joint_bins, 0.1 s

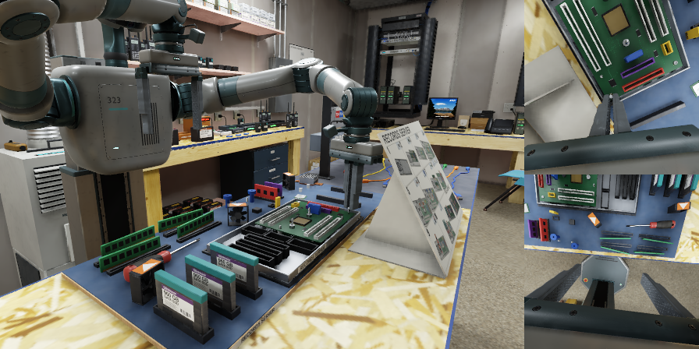R joints 109 19 -72 127 -61 97 -67, 361 -29 255, 0 0 -100, 0 -100 0, 128. L joints 106 36 -117 84 105 -75 117, 690 269 53, 0 0 -100, -96 27 0, 7. Torso joints 635. Camera 993 -475 325, -61 75 -24, 78 63 0

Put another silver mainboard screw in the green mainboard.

128 128 128 128 128 128 128 255 127 128 128 128 128 129 128 0 128
